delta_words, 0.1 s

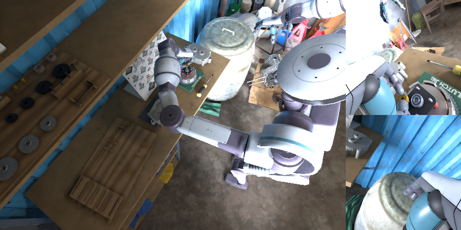R 560 1033 1072, 1 100 0, -68 0 73, 119, tips 21 -14 152, 30 130 154, 6 130 155. L 33 1088 893, 1 100 1, -84 1 -54, 4, tips 25 -41 133, 26 -76 135, 9 -54 87. Base. Camera 1185, -5 90 43, 100 5 0

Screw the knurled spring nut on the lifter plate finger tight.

R right 0 tipaway 0t500500500 L down 2 near 1 cw 9 close 4t499498499i501505498m500500499 B500500500
